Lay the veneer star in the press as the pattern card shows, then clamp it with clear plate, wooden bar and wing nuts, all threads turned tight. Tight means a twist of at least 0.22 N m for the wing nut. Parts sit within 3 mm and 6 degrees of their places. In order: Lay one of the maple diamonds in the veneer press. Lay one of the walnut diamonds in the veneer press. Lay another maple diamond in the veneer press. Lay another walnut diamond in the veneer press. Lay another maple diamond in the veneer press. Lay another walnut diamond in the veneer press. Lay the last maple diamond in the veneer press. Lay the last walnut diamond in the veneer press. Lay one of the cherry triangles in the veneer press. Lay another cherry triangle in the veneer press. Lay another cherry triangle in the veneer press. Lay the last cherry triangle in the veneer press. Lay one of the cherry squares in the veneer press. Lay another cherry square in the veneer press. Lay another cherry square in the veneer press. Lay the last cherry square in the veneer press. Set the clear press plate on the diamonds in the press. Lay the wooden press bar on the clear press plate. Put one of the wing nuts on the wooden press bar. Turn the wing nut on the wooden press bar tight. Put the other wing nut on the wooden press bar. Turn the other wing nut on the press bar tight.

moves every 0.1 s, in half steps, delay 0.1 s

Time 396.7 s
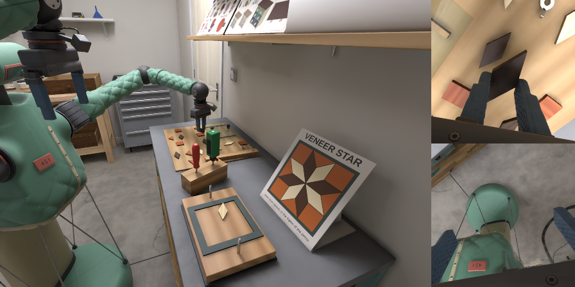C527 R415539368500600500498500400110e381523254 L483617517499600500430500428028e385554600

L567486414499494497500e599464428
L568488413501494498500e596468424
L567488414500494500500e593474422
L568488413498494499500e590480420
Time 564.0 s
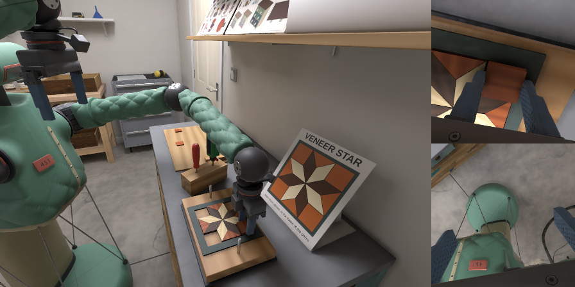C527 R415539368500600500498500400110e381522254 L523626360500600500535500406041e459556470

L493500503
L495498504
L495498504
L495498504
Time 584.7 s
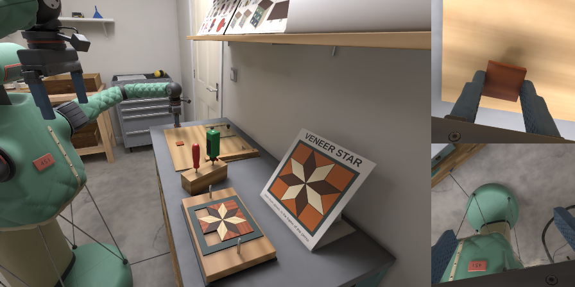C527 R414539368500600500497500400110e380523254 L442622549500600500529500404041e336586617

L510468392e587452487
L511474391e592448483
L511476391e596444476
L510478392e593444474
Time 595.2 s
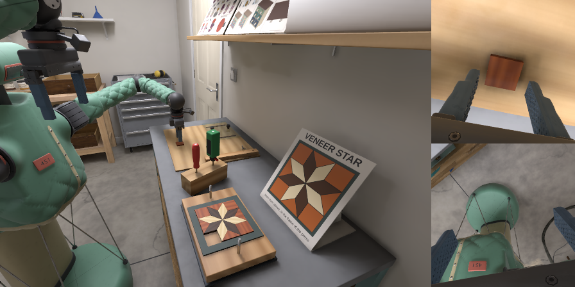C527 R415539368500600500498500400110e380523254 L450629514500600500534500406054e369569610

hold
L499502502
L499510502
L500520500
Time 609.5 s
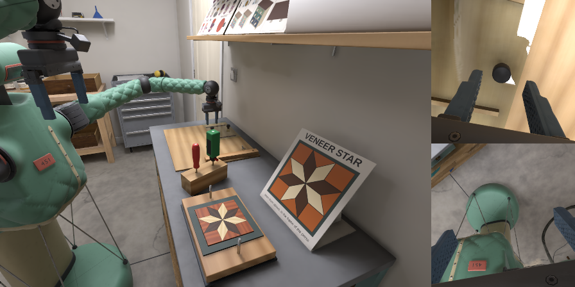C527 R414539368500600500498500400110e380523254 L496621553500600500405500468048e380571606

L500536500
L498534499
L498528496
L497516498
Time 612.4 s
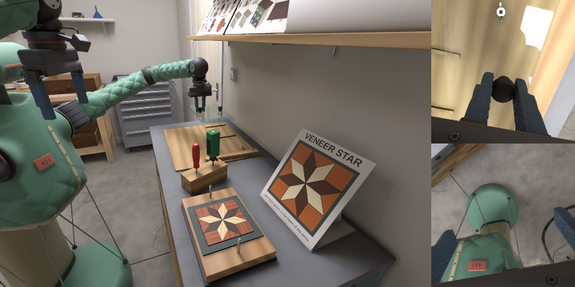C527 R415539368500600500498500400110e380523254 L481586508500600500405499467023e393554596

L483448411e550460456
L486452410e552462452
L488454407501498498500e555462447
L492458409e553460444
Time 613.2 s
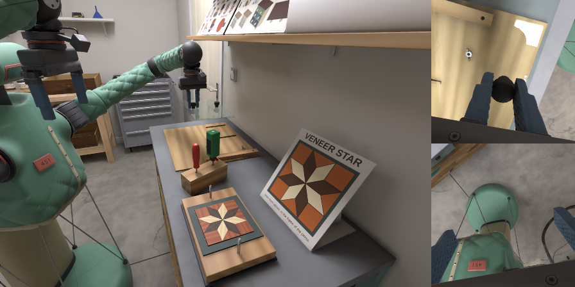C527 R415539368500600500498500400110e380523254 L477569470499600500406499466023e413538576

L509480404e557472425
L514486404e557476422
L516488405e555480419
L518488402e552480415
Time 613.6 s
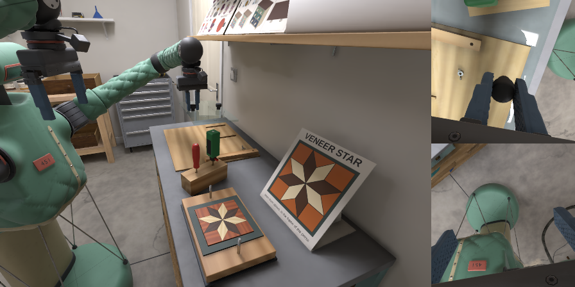C527 R415539368500600500498500400110e380523254 L479566450499600500406499467023e423531561

L518490405e550484415
L517490404e549486413
L517492406e544488412
L516494408e543492411
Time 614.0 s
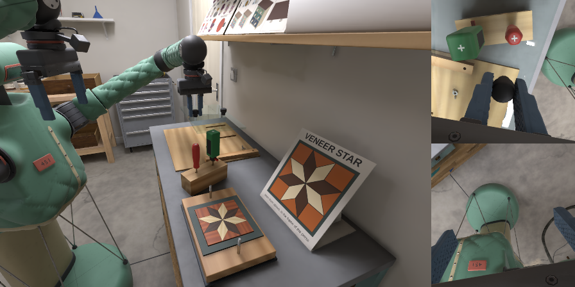C527 R415539368500600500498500400110e380523254 L483564429499600500406499467023e433526544

L516496408e539496409
L516500408e537498409
L516506405e537502405
L514508407499498497500e533504407
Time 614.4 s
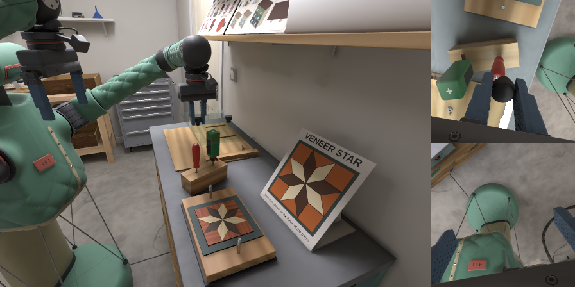C527 R415539368500600500498500400110e380523254 L487565409499600500406499467023e440524525

L513514409e531508408
L514518412e529512407
L513524413e528518409
L512532415e525522409
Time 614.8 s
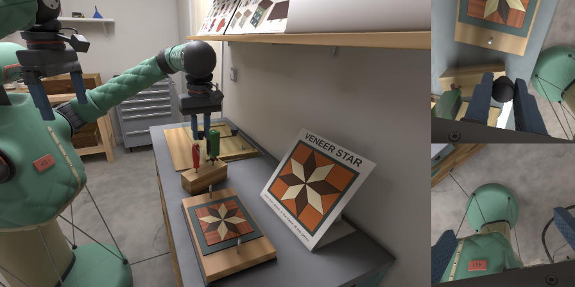C527 R415539367500600500497500400110e380522254 L490568389499600500406500466023e446524507

L510542418e524528411
L506548423e522532417
L504562438e522538433
L504578457e522544450
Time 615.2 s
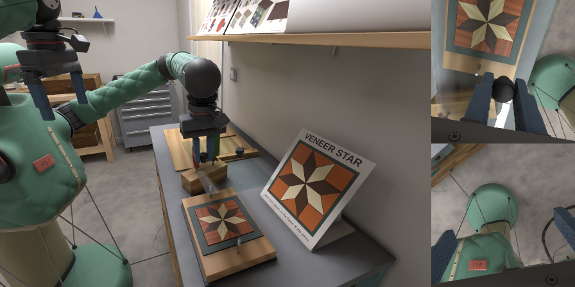C527 R415539367500600500498500400110e380522254 L493578371500600500406500466023e450528490

L503586476e523550465
L500590486e522554476
L499584494e518550483
L498576499e516544486
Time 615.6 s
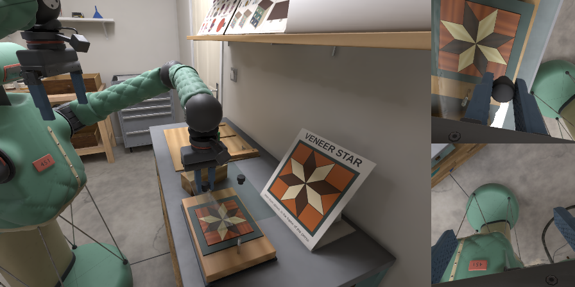C527 R415539368500600500498500400110e381522254 L494596363500600500406500466023e454537484

L500556500e513538487
L497534501e509528489
L496514502e506518487
L498502503e503510488
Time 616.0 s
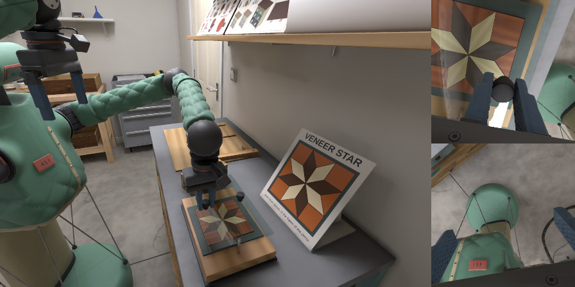C527 R415539367500600500498500400110e380522254 L494610362500600500406500466023e456543483

Le502508489
hold
hold
hold
L498494503
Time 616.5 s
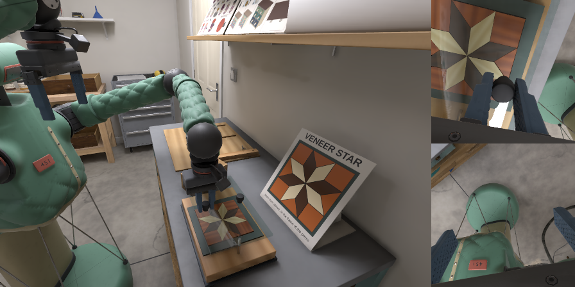C527 R415539368500600500498500400110e380522254 L494611363500600500406500466024e456543483

L497494505
L498494506
hold
L498494503
hold
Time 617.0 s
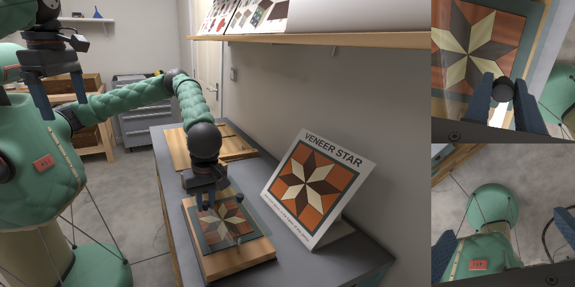C527 R415539368500600500498500400110e381522254 L494611363500600500406500466024e456543484

hold
L499492502500500496500
L499490502503500492500
L498490503503500492500
L498492503502500494500
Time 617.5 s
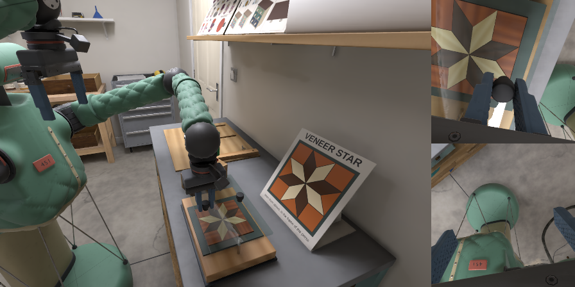C527 R415539368500600500498500400110e381522254 L494610363503600501406503466023e456542484

hold
L499494502502500497500
L499494502
hold
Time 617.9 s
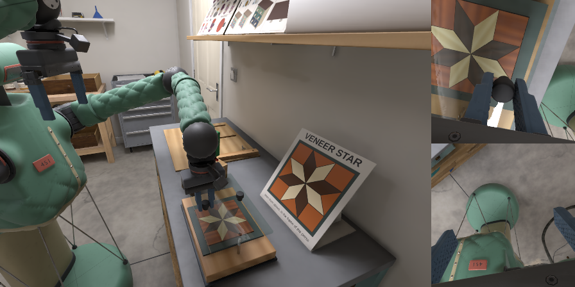C527 R415539368500600500498500400110e381522254 L494610363504600502406505466024e456541484

hold
L498498503
L498504503
L498506503
L499504502
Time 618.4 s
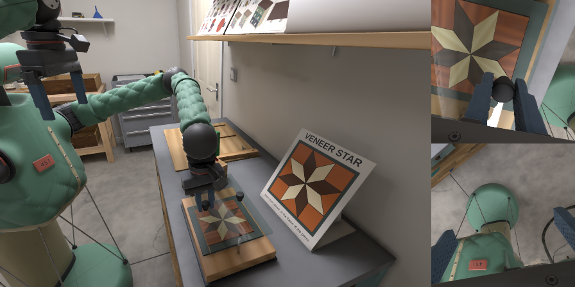C527 R414539368500600500498500400110e381522254 L494611363504600502406505466024e456542483

L499506502
L497508501e505514489
L496504502e504510491
Le503508488
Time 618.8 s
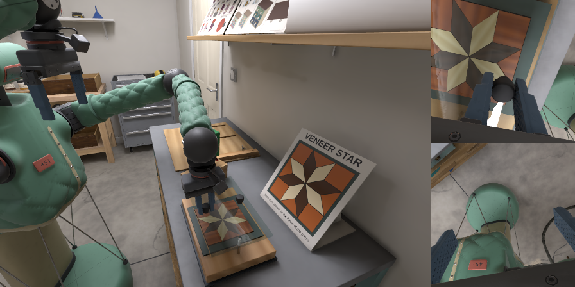C527 R415539368500600500498500400110e381522254 L494614363504600502406505466024e456543483

hold
hold
L499504502
L499518502
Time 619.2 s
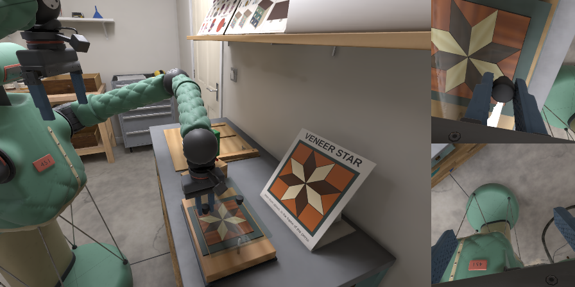C527 R415539368500600500498500400110e381522254 L494614363504600502406505466024e456543483

L499526502e508524488
L498528503e508522488
L498524503e506522490
L498518503e506520487
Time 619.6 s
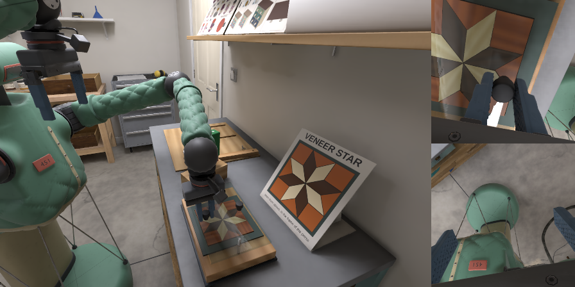C527 R415539368500600500498500400110e381522254 L494621363504600502406505466024e457546483

L499512502e504516491
L497506501e504514486
Le503512488
hold
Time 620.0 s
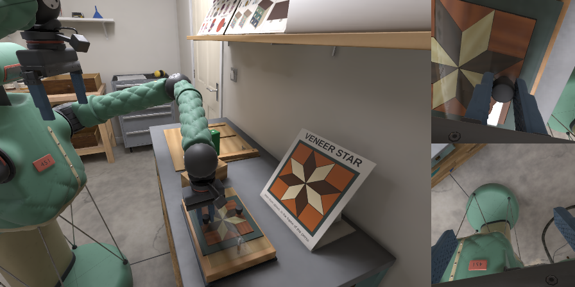C527 R415539368500600500498500400110e381522254 L494625363504600502406505466024e458548483

hold
hold
L499496502499500502523
hold
hold
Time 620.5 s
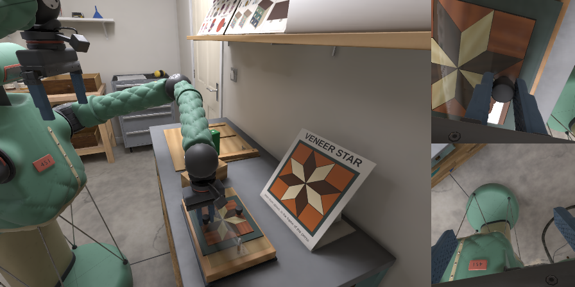C527 R414539368500600500498500400110e381522254 L494625363503600501406503466024e458549483

L498498503
hold
hold
L497488501499500502500
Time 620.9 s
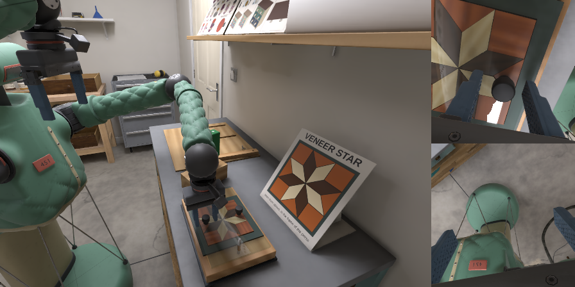C527 R415539368500600500498500400110e381522254 L494625363503600502406504466047e458549483

L496472502497500505500e501500491
L498448506497494505500
L502420511498482503500
L512406526499474502500e489464510
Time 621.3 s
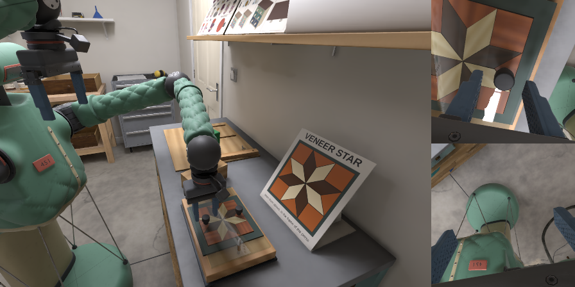C527 R415539368500600500498500400110e381522254 L494618364500600500407500463047e457546484

L524404548500468500500e487460525
L534426569500466500500e487470539
L541446584500464500500e490484548
L546464591500466500500e493494552
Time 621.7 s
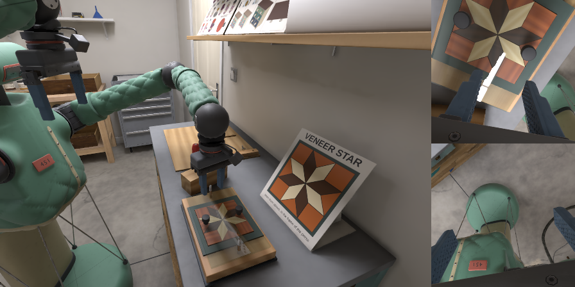C527 R414539368500600500498500400110e381522254 L500601375500600500418500442047e454537491

L548472595500466500500e492498554
L547476597500466500500e490500553
L544476597500466500500e491500551
L544476602500464500500e490502553
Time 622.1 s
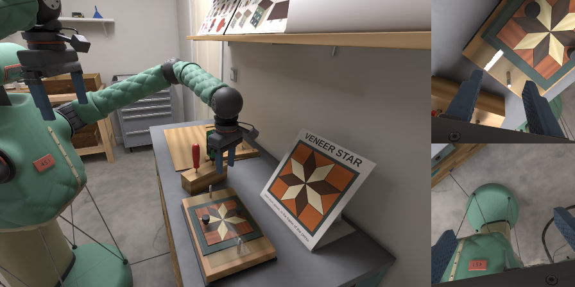C527 R415539368500600500498500400110e380522254 L510595394500600500435500424047e451534505

L540480601500464500500e489504550
L537482605500464500500e487506553
L532484606500466500500e485504552
L522490609500466500500e481504559
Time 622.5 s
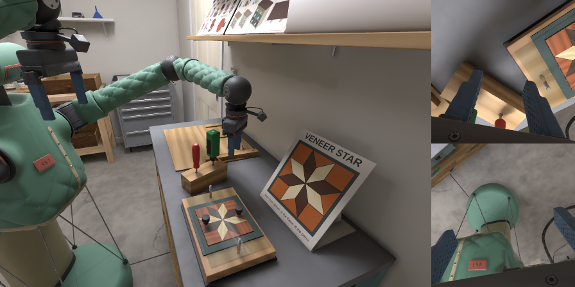C527 R415539368500600500498500400110e380522254 L520592418500600499460499408047e446533522

L508498610501466498500e478506564
L500508612501466498500e477510569
L495516611500464500500e477518569
L499522606500466500500e476518563
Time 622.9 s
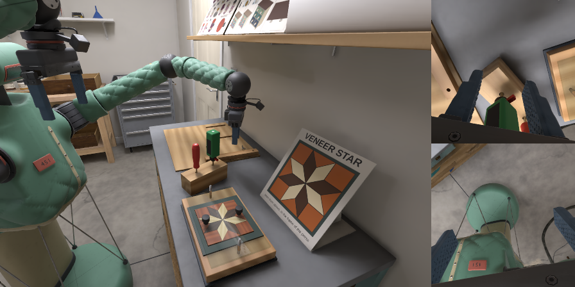C527 R414539368500600500498500400110e380522254 L521593438501600500481500402047e441533535

L500528607500466500500e477520559
L500528607500466500500e475520558
L501532605500464500500e477526554
L502538596500466500500e481530547
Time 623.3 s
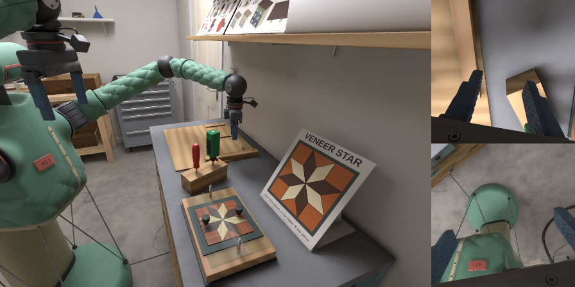C527 R415539368500600500498500400110e380523254 L521599460501600500506500400047e433535550

L502552589502468501500e486532541
L503554566500474500500e493528526
L501546536500482500500
L500528512
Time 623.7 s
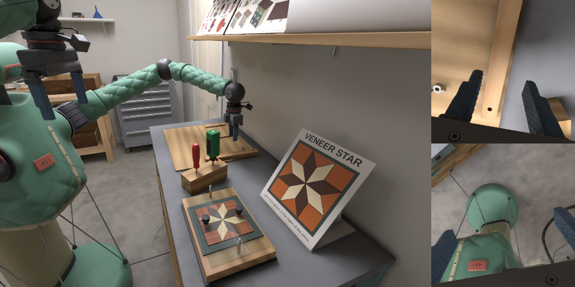C527 R415539368500600500497500400110e380523254 L522611477500600500529500404047e428541561

hold
L497500501500500500500
hold
hold
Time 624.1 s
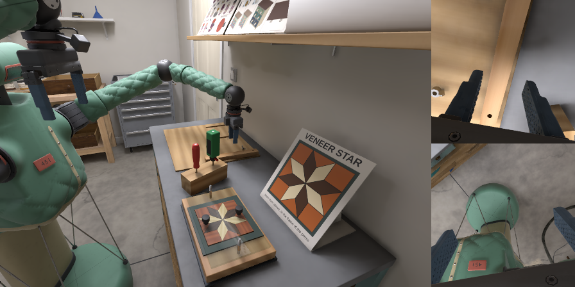C527 R415539368500600500498500400110e380523254 L522613477500600500530500404047e428542562

hold
hold
L498498499
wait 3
L497506501
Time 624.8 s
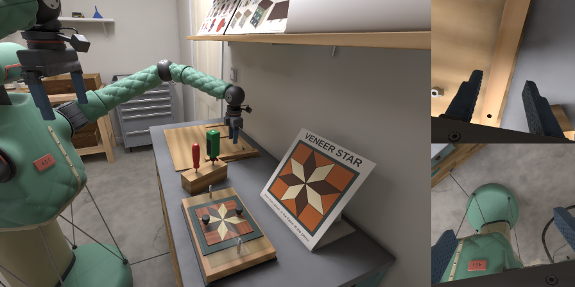C527 R415539368500600500498500400110e380523254 L522613477500600500529500404047e428542561

L497518501
L497538501
L498554499
L498562499e518528490
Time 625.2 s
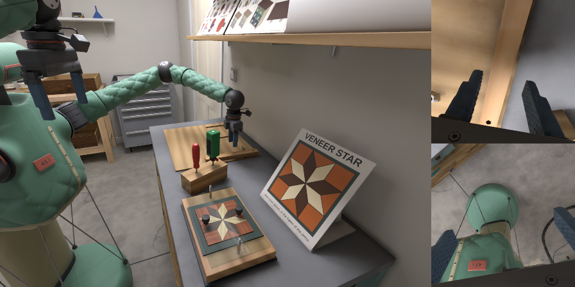C527 R414539368500600500498500400110e380523254 L522619477500600500529500404047e429544562

L497560501
L497548501
L497540501
L497530501
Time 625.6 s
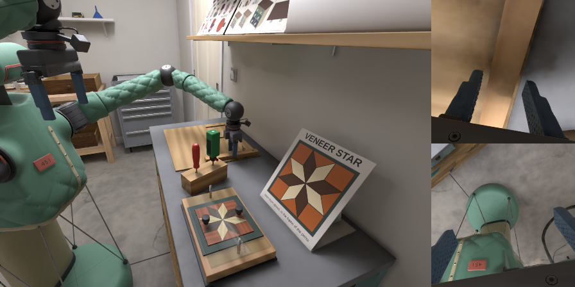C527 R415539368500600500498500400110e380523254 L522632477500600500530500404047e431550562

L497522501
L499510502
hold
hold
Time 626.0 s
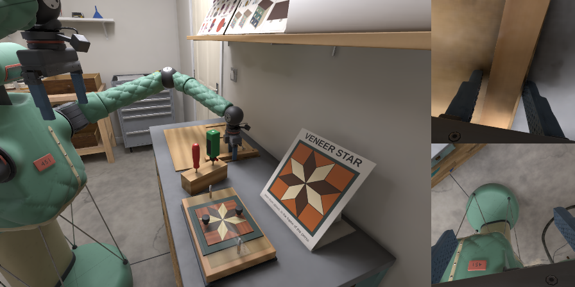C527 R415539368500600500498500400110e380523254 L522635477500600500529500404047e432552562

hold
L497486501
L497470501e505490489
L497446501e502480489
L497428501e499476490
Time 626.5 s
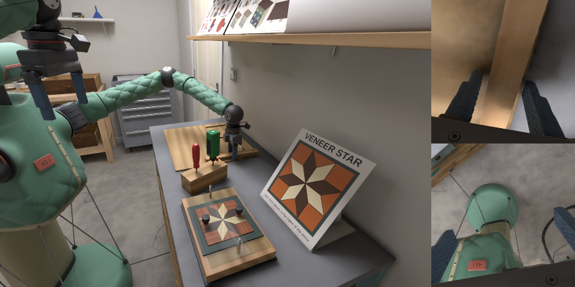C527 R415539368500600500498500400110e380523254 L522632477500600500529500404047e431549562

L497420501e499476490
L498424499e500478488
L500440500
L497460501
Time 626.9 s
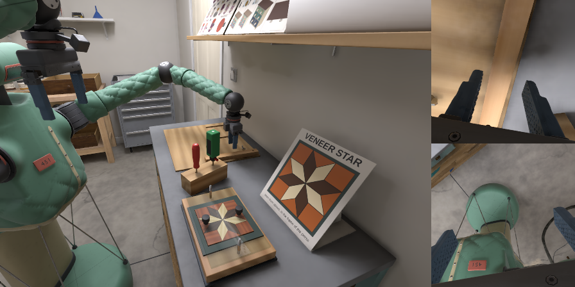C527 R414539368500600500498500400110e380523254 L522618477500600500529500404047e429544562

L497480501
hold
hold
hold
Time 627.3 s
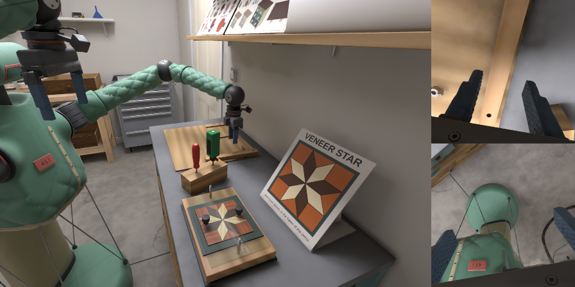C527 R415539368500600500498500400110e380523254 L522613477500600500529500404047e428542562

L497508501
L497520501
L499538502
L499552502e515522491
L497562501
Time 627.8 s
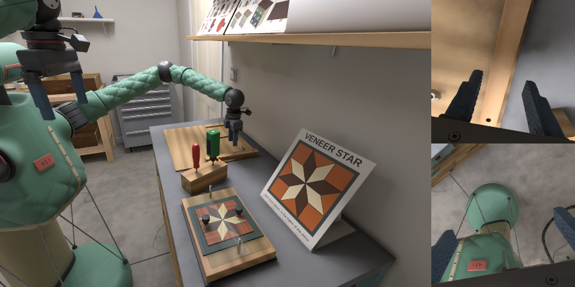C527 R414539368500600500498500400110e380523254 L522619477500600500529500404047e429545562

L497560501
L497552501
L499538502
L497530501
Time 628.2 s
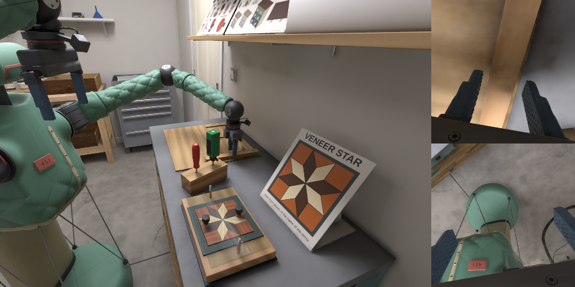C527 R415539368500600500498500400110e380523254 L522630477500600500529500404047e431549562

L497520501
L497510501
hold
hold
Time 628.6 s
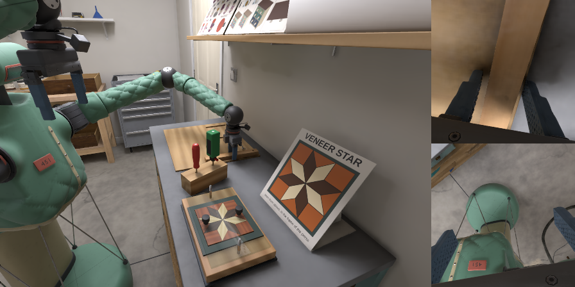C527 R415539368500600500498500400110e380523254 L522635477500600500529500404047e432552562

hold
L497484501e508496488
L499470502e505488489
L498446499
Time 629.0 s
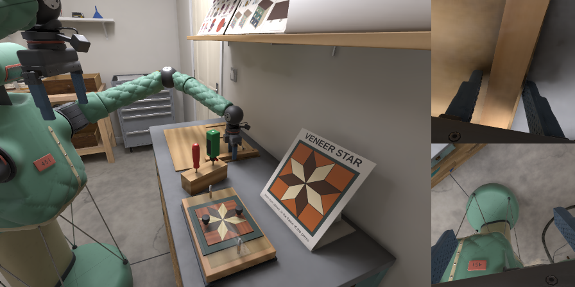C527 R415539368500600500498500400110e380523254 L522634477500600500529500404047e431551562

L497428501
L497418501
L499424502e501476487
L500440500e503478485
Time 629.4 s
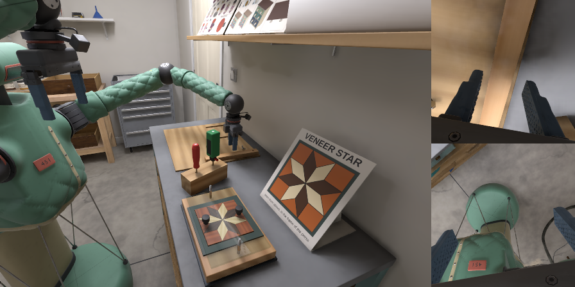C527 R414539368500600500498500400110e380523254 L522618477500600500529500404047e429544562

L497460501
L497478501
hold
hold
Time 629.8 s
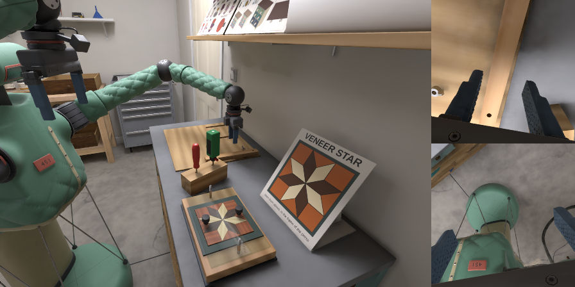C527 R415539368500600500498500400110e380523254 L522613477500600500529500404047e428542562

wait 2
L497508501
L497520501
L497538501
L499550502e518526490
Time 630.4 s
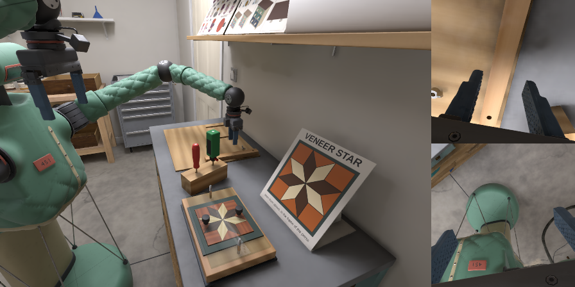C527 R414539368500600500498500400110e380523254 L522615477500600500529500404047e429543562

L499560502e518528490
L497562501e518528490
L497552501
L497538501
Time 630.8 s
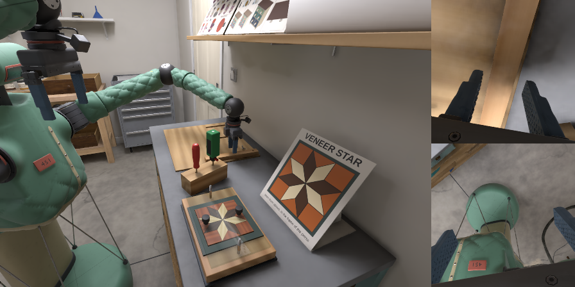C527 R415539368500600500498500400110e380523254 L522628477500600500529500404047e430548562

L497528501
L497520501
L499510502
hold
